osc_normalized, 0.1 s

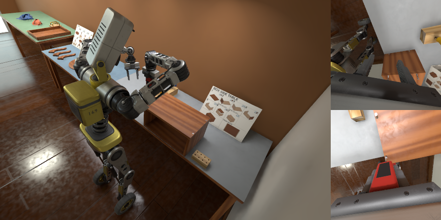R 377 -11 1123, 2 0 -100, 7 -100 0, 42. L 416 233 1041, -14 -32 -94, 91 -42 0, 60. Base. Camera -301 -732 1780, 58 48 -66, 70 -71 9

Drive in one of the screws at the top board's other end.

[-0.001, -0.001, -0.004, 0.000, 0.000, 0.000, 0.42, 0.000, 0.000, 0.000, 0.000, 0.000, 0.000, -0.10, 0.000, 0.000, 0.000]
